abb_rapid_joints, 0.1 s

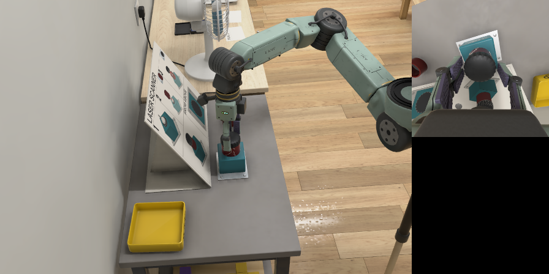R joints 53 110 -80 106 -68 93 55, 685 31 115, 0 0 -100, -2 100 0, 66. Torso joints 577. Base. Camera 438 976 954, 24 -72 -65, -96 -26 -7
MoveAbsJ [53.1,110.3,-80.0,106.4,-67.9,93.3,54.9], vmax, fine, tool0;
g_MoveTo 65.5;
Set_torso [577.4];
Set_base [0.0,0.0,0.0];

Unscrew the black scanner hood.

MoveAbsJ [53.1,110.2,-80.1,106.5,-68.0,93.3,82.4], vmax, fine, tool0;
